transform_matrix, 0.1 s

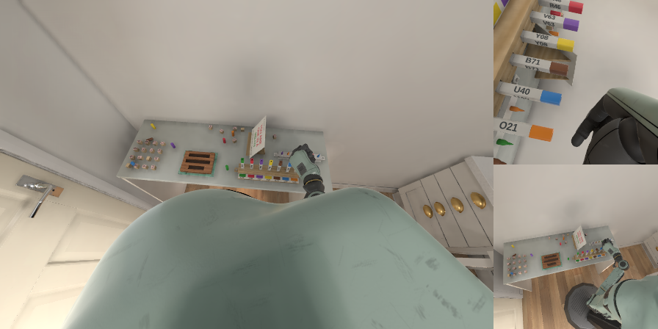R 262 -467 155, 33 -86 -40, 94 27 19, 17, tips 19 32 149, 20 82 150, 8 52 90, -13 48 80. Base. Head -33 62. Camera 84 -35 775, 39 -25 -88, -54 -84 0
matrix: 0.061 0.944 0.325 0.262 0.436 0.268 -0.859 -0.467 -0.898 0.194 -0.395 0.155; gripper: 0.017; thumb: 0.019 0.032 0.149; index: 0.020 0.082 0.150; middle: 0.008 0.052 0.090; ring: -0.013 0.048 0.080
base: 0.000 0.000 0.000
head: -0.576 1.084

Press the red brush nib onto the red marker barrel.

matrix: 0.117 0.967 0.224 0.265 0.509 0.136 -0.850 -0.488 -0.853 0.214 -0.476 0.144; gripper: 0.013; thumb: 0.020 0.035 0.147; index: 0.021 0.077 0.149; middle: 0.008 0.052 0.088; ring: -0.013 0.048 0.079
